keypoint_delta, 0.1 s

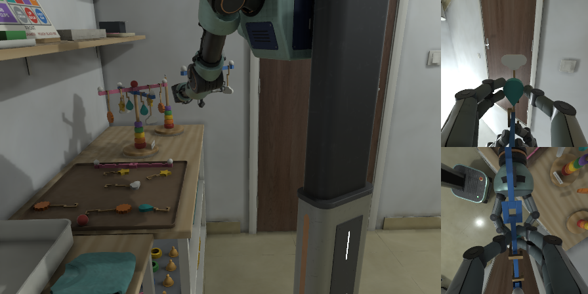R -26 163 1550, -3 100 -2, -78 -1 62, 2, tips 0 -10 145, 12 8 147, -12 9 146. L -16 241 1566, 63 -1 77, -77 -5 63, 28, tips 0 23 145, 12 -22 147, -12 -23 147. Base. Camera 1390, -1 33 94, 100 2 0

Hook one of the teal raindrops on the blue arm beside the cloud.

R500496500497500503504500497t500523488i500478488m500480489 L500503500510500491488499509t500493498i500506498m500506499 B500500500
